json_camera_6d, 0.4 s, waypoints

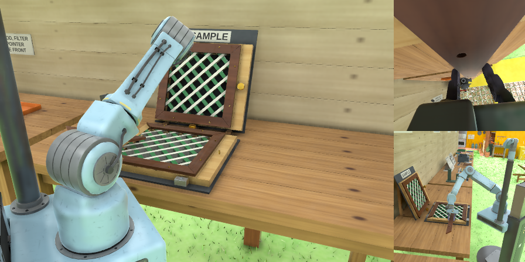R -335 -3 1209, -59 66 48, -31 36 -88, 39. Base. Camera 524, 0 -93 -37
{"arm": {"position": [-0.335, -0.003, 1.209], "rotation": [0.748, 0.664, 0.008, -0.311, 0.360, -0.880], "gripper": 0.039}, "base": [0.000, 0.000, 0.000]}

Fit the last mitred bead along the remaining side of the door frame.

{"arm": {"position": [-0.319, -0.007, 1.219], "rotation": [0.779, 0.532, 0.332, 0.133, 0.377, -0.916], "gripper": 0.029}, "base": [0.000, 0.000, 0.000]}
